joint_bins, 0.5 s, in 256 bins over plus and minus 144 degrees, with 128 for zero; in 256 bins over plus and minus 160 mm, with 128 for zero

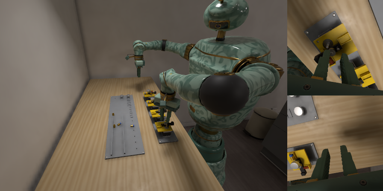R joints 106 75 -94 114 -124 112 3, 430 -374 147, 0 0 -100, 1 -100 0, 22. L joints 108 34 -107 128 114 -90 -15, 367 113 85, 0 0 -100, 71 -70 0, 22. Torso joints 283. Base. Camera 567 620 495, -16 -87 -47, -99 17 1

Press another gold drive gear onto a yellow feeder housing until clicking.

128 128 128 128 128 128 128 52 126 119 131 103 133 126 118 51 128 128 128 128
